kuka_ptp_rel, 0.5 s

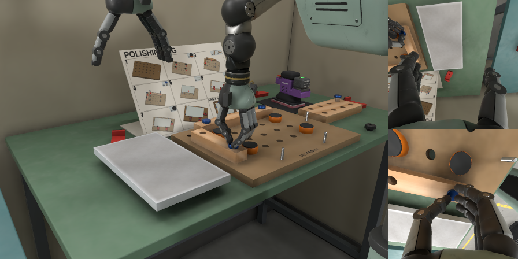R joints 88 -6 -113 102 -67 -7 -13, 346 83 78, -1 1 -100, -87 -49 1, 5, tips 0 -13 145, 23 11 147, 0 10 146, -23 11 146. L joints 138 67 -128 134 -84 18 62, 379 332 300, -1 0 -100, 0 100 0, 126, tips 0 76 145, 23 -74 147, 0 -74 147, -23 -74 147. Torso joints 870. Base. Camera -309 541 405, 83 -43 -36, -46 -89 0

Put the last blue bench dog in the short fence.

R: PTP_REL {A1 2.43, A2 15.14, A3 1.28, A4 10.08, A5 -1.91, A6 -1.28, A7 9.57}
R: GRIP(38.9)
R: SET_thumb({thumb_x 0.0, thumb_y -15.4, thumb_z 0.1})
R: SET_index({index_x 0.0, index_y 15.6, index_z 0.0})
R: SET_middle({middle_x 0.0, middle_y 16.0, middle_z -0.2})
R: SET_ring({ring_x 0.0, ring_y 15.9, ring_z -0.1})
L: PTP_REL {A1 0.05, A2 -0.12, A3 0.11, A4 0.24, A5 0.02, A6 0.08, A7 0.34}
